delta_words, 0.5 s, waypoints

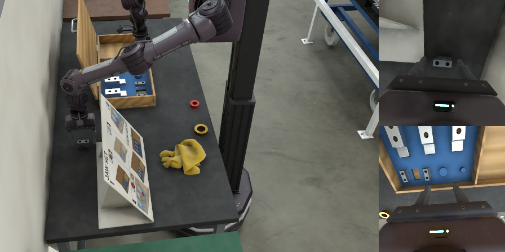R -171 1206 1695, 0 100 0, -16 0 99, 56. L -372 1321 1253, 3 98 -17, -99 1 -16, 78. Base. Camera 1348, 3 70 72, 100 -5 0

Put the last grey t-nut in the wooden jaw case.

L right 0 tipaway 0 close 40 B500500500
